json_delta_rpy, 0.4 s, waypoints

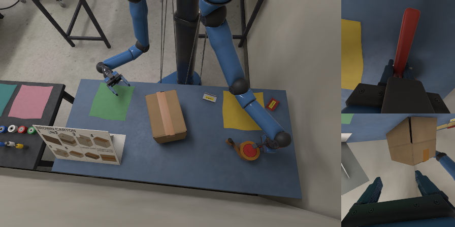R 479 -160 166, 33 94 0, -94 33 0, 86. L 401 735 49, -1 0 -100, 89 46 0, 26. Base. Camera 755 391 1067, -28 -21 -94, -47 88 -6

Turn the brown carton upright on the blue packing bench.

{"right": {"position": {"x": 0.2, "y": 0.1, "z": -8.3}, "rotation": {"roll": 0.1, "pitch": 0.0, "yaw": 0.0}}, "left": {"position": {"x": 0.1, "y": 0.2, "z": -7.4}, "rotation": {"roll": -0.4, "pitch": -0.3, "yaw": 0.0}, "grip": 0.00}}
